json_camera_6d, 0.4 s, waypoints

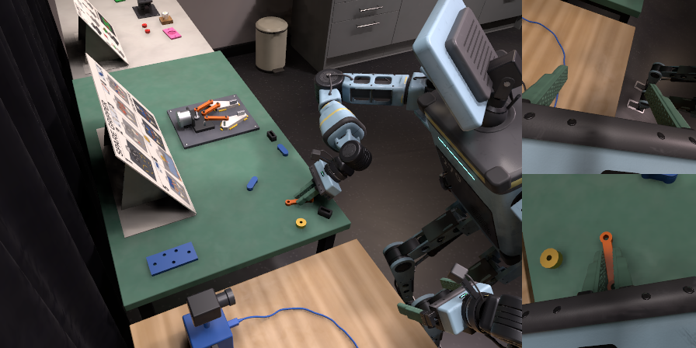R 116 73 1242, -71 59 37, -21 -69 70, 12. L 340 252 860, -35 7 93, 87 -33 35, 110. Base. Camera 938, 1 -71 -70
{"right": {"position": [0.116, 0.073, 1.242], "rotation": [-0.670, -0.419, -0.613, -0.209, -0.686, 0.697], "gripper": 0.012}, "left": {"position": [0.340, 0.252, 0.860], "rotation": [-0.336, -0.940, -0.055, 0.875, -0.333, 0.352], "gripper": 0.110}, "base": [0.000, 0.000, 0.000]}

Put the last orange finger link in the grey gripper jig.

{"right": {"position": [0.116, 0.067, 1.236], "rotation": [-0.670, -0.419, -0.613, -0.209, -0.686, 0.697], "gripper": 0.000}, "left": {"position": [0.340, 0.252, 0.860], "rotation": [-0.336, -0.940, -0.055, 0.875, -0.333, 0.352], "gripper": 0.110}, "base": [0.000, 0.000, 0.000]}
